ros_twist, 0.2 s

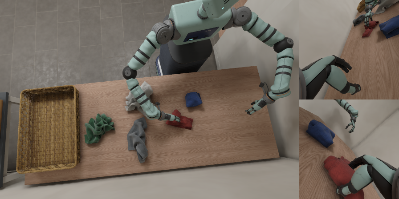R 566 -247 27, 19 35 -92, 43 81 40, 59, tips 13 5 105, 17 76 106, 4 76 105. L 608 226 150, 0 0 -100, -64 77 0, 46, tips 13 -10 105, 18 -69 106, 3 -69 106. Base. Camera 620 -420 1186, -19 3 -98, 22 98 -1

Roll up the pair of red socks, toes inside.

right_twist: {linear: {x: 0.000, y: 0.000, z: 0.000}, angular: {x: 0.07, y: -0.04, z: 0.00}}
right_gripper: {position: 0.053}
right_thumb: {thumb_x: 0.000, thumb_y: 0.000, thumb_z: 0.000}
right_index: {index_x: 0.000, index_y: -0.012, index_z: 0.000}
right_middle: {middle_x: 0.000, middle_y: -0.015, middle_z: 0.000}
left_twist: {linear: {x: 0.000, y: 0.000, z: 0.000}, angular: {x: 0.00, y: 0.00, z: 0.00}}
left_gripper: {position: 0.046}
left_thumb: {thumb_x: 0.000, thumb_y: 0.000, thumb_z: 0.000}
left_index: {index_x: 0.000, index_y: 0.000, index_z: 0.000}
left_middle: {middle_x: 0.000, middle_y: 0.000, middle_z: 0.000}
cmd_vel: {linear: {x: 0.000, y: 0.000}, angular: {z: 0.00}}
